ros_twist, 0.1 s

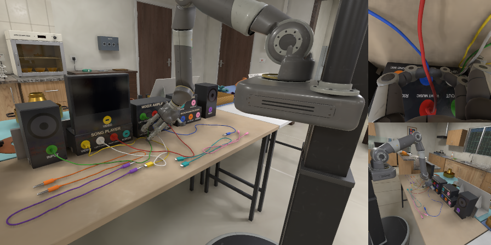R 626 -120 36, 54 -4 -84, 13 99 3, 0, tips 0 -15 156, 30 107 171, 0 7 158, -30 96 176. Base. Camera -7 718 437, 47 -82 -32, -86 -51 4

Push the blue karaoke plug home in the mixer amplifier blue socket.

twist: {linear: {x: 0.000, y: 0.000, z: 0.000}, angular: {x: 0.00, y: 0.00, z: 0.00}}
gripper: {position: 0.000}
thumb: {thumb_x: 0.000, thumb_y: 0.000, thumb_z: 0.000}
index: {index_x: 0.000, index_y: 0.000, index_z: 0.000}
middle: {middle_x: 0.000, middle_y: 0.000, middle_z: 0.000}
ring: {ring_x: 0.000, ring_y: 0.000, ring_z: 0.000}
cmd_vel: {linear: {x: 0.000, y: 0.000}, angular: {z: 0.00}}
